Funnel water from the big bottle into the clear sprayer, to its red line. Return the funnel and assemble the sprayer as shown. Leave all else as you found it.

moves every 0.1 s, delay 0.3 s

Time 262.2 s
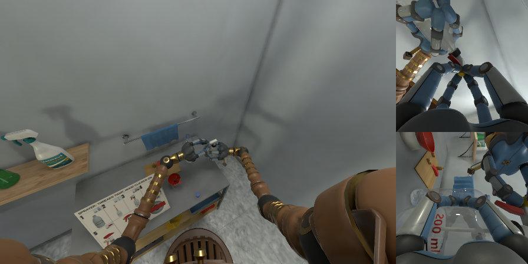C547 R512706392400503506503430572004t500482674i505496673m495505673r481502671e583671288 L515677384587503549451522584012t500515678i516499678m497483679r485502678e424678249

Lt498489494
Lt498489494
Lt498489494
Lt498489494
Lt498489494
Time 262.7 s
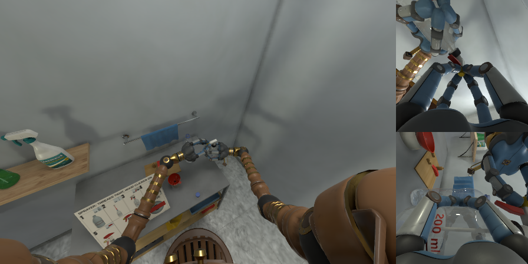C547 R512706392400503506503430572004t500482674i505496673m495505673r481502671e583671288 L515677384587503549451522584012t500515678i516499678m497483679r485502678e424678249

Lt498489494
Lt498489494
Lt498489494
Lt498489494
Lt498489494
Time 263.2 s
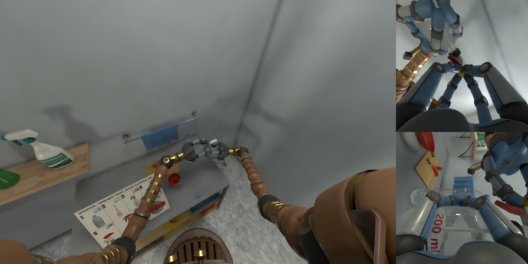C547 R512706392400503506503430572004t500482674i505496673m495505673r481502671e583671288 L515677384587503549451522584012t500515678i516499678m497483679r485502678e424678249

Lt497489494
Lt497489494
Lt497489494
Lt497489494
Lt497489494
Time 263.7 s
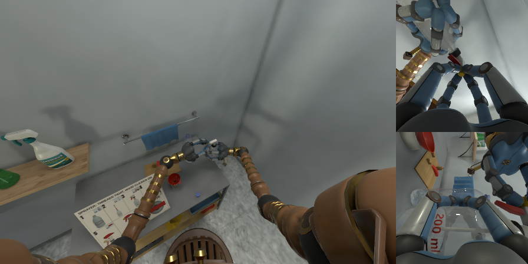C547 R512706392400503506503430572004t500482674i505496673m495505673r481502671e583671288 L515677384587503549451522584012t500515678i516499678m497483679r485502678e424678249

Lt497489494
Lt497489494
Lt497489494
Lt497489494
Lt497489494
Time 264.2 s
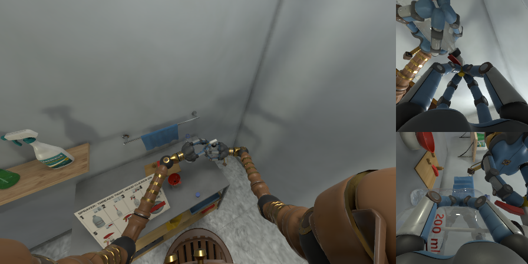C547 R512706392400503506503430572004t500482674i505496673m495505673r481502671e583671288 L515677384587503549451522584012t500515678i516499678m497483679r485502678e424678249

Lt497489494
Lt497489494
Lt497489494
Lt497489494
Lt497489494
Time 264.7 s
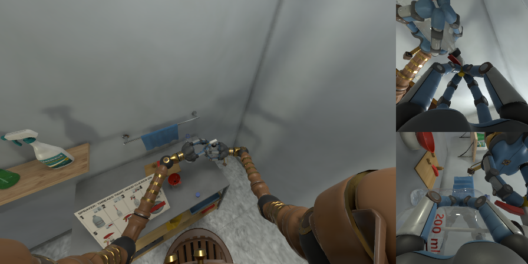C547 R512706392400503506503430572004t500482674i505496673m495505673r481502671e583671288 L515677384587503549451522584012t500515678i516499678m497483679r485502678e424678249

Lt497489494
Lt497489494
Lt497489494
Lt497489494
Lt497489494
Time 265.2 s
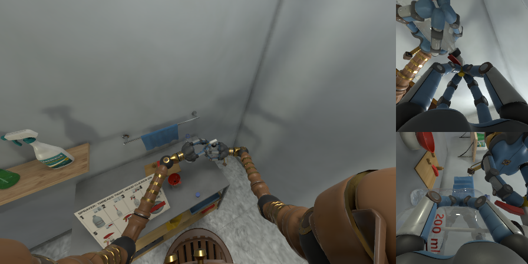C547 R512706392400503506503430572004t500482674i505496673m495505673r481502671e583671288 L515677384587503549451522584012t500515678i516499678m497483679r485502678e424678249

Lt497489494
Lt497489494
Lt497489494
Lt497489494
Lt497489494
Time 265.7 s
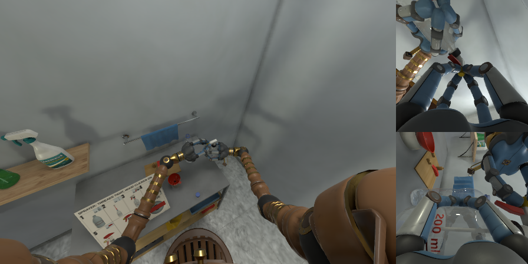C547 R512706392400503506503430572004t500482674i505496673m495505673r481502671e583671288 L515677384587503549451522584012t500515678i516499678m497483679r485502678e424678249

Lt497489494
Lt498493496i489504494m504512493r510496494
Lt500498499i497502499m502503499r503498499
Lt500501500i501500500m500499500r499500500
Lt500502500i502501500m501499500r499499500
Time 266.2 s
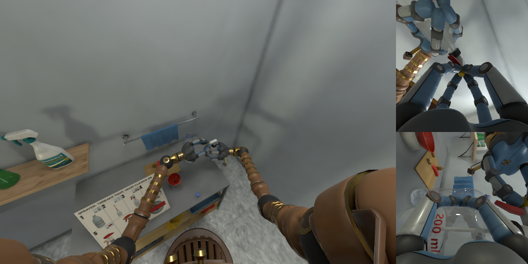C547 R512706392400503506503430572004t500482674i505496673m495505673r481502671e583671288 L515677384587503549451522584012t500515678i516499678m497483679r485502678e424678249

Lt500502500i502501500m501498500r498499500
Lt500502500i502501500m501498500r498499500
Lt500506500i506501500m502494500r493498500
Lt500506500i505501500m503495500r494498500
R499498499500500499500
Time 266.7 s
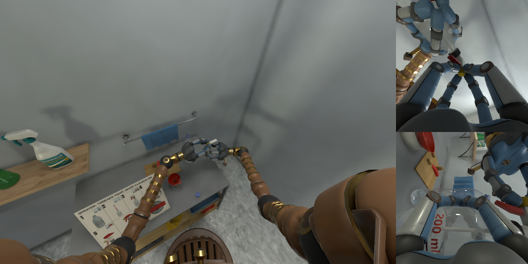C547 R512706392400503506502431572004t500482674i505496673m495505673r481502671e583671288 L515677384587503549451521585017t500517679i519498679m496481679r482503679e424678249

Lm502499500
L498499497r499499500
L493499494i502501501e512503493
L489499492
R500499498 L488498491e513503490
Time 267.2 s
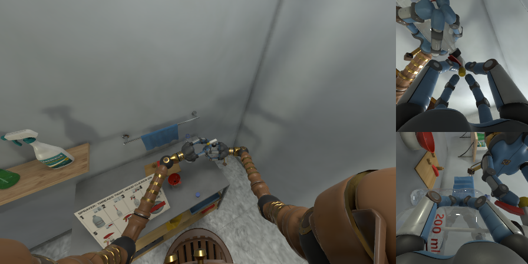C547 R512706392400503506502431572004t500482674i505496673m495505673r481502671e583671288 L515677384587503549451521585028t500524679i523500678m499476679r476501679e424678249

L486498490t500505500i505500500m501495500r495500500e496500493
L482499489500501500500t500511500i510500500m501489500r490500500e472497496
L477500487499502500500t500511500i511500500m500489500r489500500e463496497
L469502487497504499500m500492500
L461505489495506500500t500503500
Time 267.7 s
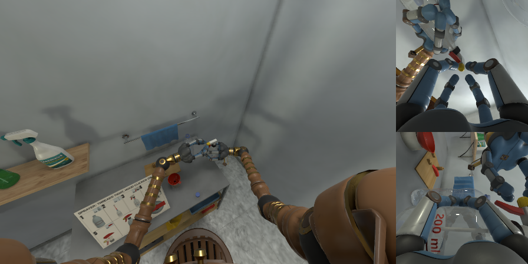C547 R512706392400503506502431572004t500482674i505496673m495505673r481502671e583671288 L509676381587503550451521584033t500527679i527500679m500474679r474500678e429680244

L455510493492509501500
L452515498490511502500
R495503494 L453518503488511504500
R490509487 L455520506486511506500
R484515480 L459522508485510509500
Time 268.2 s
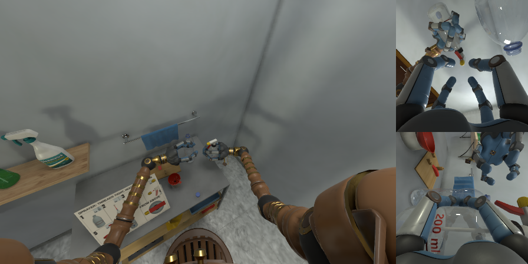C547 R512706392400504506502431572004t500482674i505496673m495505673r481502671e583671288 L489681376591509540460530586053t500536679i536500679m500464679r464500679e412676243

R481518476500499499500 L463522509485509512500
R478519472 L467523510485507515500e462465543
R477519470 L470523510485505517500e468464542
R476519469500500499500 L473523509486504518500e476465540
R477518469500499498500 L476522509487502520500
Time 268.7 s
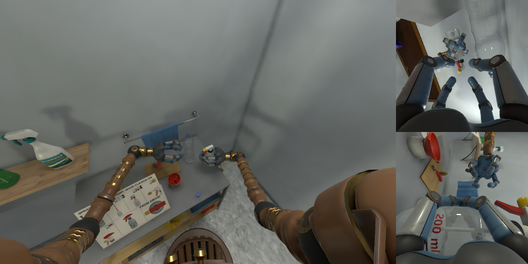C547 R505714383400504506501431572004t500482674i505496673m495505673r481502671e579674282 L467694379593531517469548582053t500536679i536500679m500464679r464500679e389663262

R477519469 L478521508488501522500
R478522471 L480521507490499522500
R484524479 L480521507491498523500
R492525488500499499500 L481521506492497523500e496473529
R499522495 L481520506494495524500
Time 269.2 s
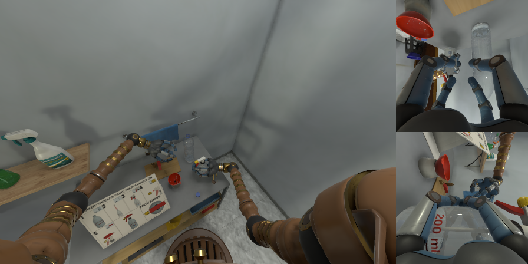C547 R492725366400505505500431572004t500482674i505496673m495505673r481502671e568679268 L452708384576564500454555570053t500536679i536500679m500464679r464500679e376646282

R501517498 L481521505496494524500
R501509499500500498500 L480521504497493523500
L478521502498492523500
L474521501500492522500e503488514
L471523501502491521500e503491511
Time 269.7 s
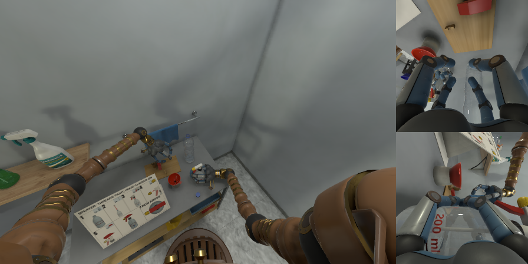C547 R488737362400505504499431572004t500482674i505496673m495505673r481502671e567678270 L440722388543590495428537558053t500536679i536500679m500464679r464500679e374633295

L471521501502491517500
L474518499502492513500
L478514498502494510500
L483510498501496506500
L491505499500498503500
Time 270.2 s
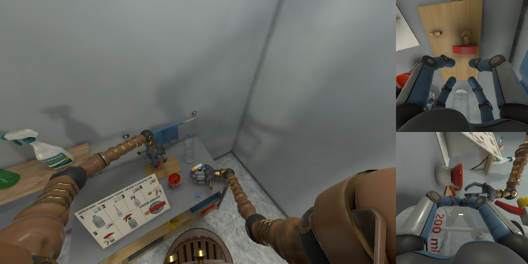C547 R488737362400506504499431572004t500482674i505496673m495505673r481502671e567678270 L423734389508600499411508544053t500536679i536500679m500464679r464500679e375628301

L498501499
hold
hold
hold
hold
